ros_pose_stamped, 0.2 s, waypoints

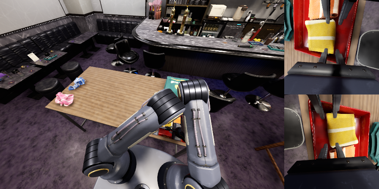R 371 -138 64, 41 24 -88, 90 0 43, 26. L 370 -36 64, 42 -24 -88, -90 -1 -43, 26. Base. Camera 48 18 822, 63 16 -76, 25 -97 0
right_pose: {position: {x: 0.3711, y: -0.1378, z: 0.0635}, orientation: {x: 0.665, y: 0.705, z: 0.237, w: 0.070}}
right_gripper: {position: 0.0261}
left_pose: {position: {x: 0.3700, y: -0.0359, z: 0.0638}, orientation: {x: -0.667, y: 0.702, z: -0.239, w: 0.069}}
left_gripper: {position: 0.0259}
base: {forward: 0.0000, left: 0.0000, turn_left: 0.000}

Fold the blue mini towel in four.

right_pose: {position: {x: 0.3689, y: -0.1380, z: 0.0879}, orientation: {x: 0.665, y: 0.705, z: 0.236, w: 0.069}}
left_pose: {position: {x: 0.3678, y: -0.0361, z: 0.0882}, orientation: {x: -0.667, y: 0.702, z: -0.238, w: 0.068}}
base: {forward: 0.0000, left: -0.0002, turn_left: 0.000}
